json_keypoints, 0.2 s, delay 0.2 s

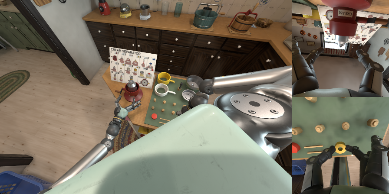R 204 -385 84, 0 1 -100, -70 -71 -1, 23, tips 0 -21 144, 23 83 143, 0 19 146, -23 83 143. L 505 -90 133, 73 -68 -1, 68 73 -3, 88, tips 0 54 145, 23 -102 129, 0 -52 147, -23 -102 129. Base. Head -29 57. Camera 112 -35 740, 47 -26 -84, -48 -88 0
{"right": {"points": [203.0, -386.7, 204.0, 218.6, -370.1, 84.2, 188.5, -400.6, 83.7], "thumb": [0.0, -21.1, 143.9], "index": [23.0, 83.1, 143.2], "middle": [0.0, 19.4, 145.9], "ring": [-23.0, 83.1, 142.9]}, "left": {"points": [417.7, -7.9, 133.6, 542.0, -50.8, 131.5, 468.2, -129.3, 134.4], "thumb": [0.0, 53.6, 145.2], "index": [23.0, -102.2, 129.4], "middle": [0.0, -51.8, 146.6], "ring": [-23.0, -102.2, 129.4]}, "base": [0.0, 0.0, 0.000], "head": [-0.500, 1.001]}

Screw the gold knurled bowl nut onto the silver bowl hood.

{"right": {"points": [296.1, -361.7, 236.8, 302.9, -348.9, 116.9, 288.2, -372.9, 116.8], "thumb": [0.0, -2.0, 135.7], "index": [23.0, 80.2, 144.4], "middle": [0.0, -10.7, 131.9], "ring": [-23.0, 78.5, 144.9]}, "left": {"points": [433.8, -16.3, 128.8, 558.3, -59.0, 127.6, 484.4, -137.7, 128.8], "thumb": [0.0, 53.8, 145.1], "middle": [0.0, -52.2, 146.5]}}
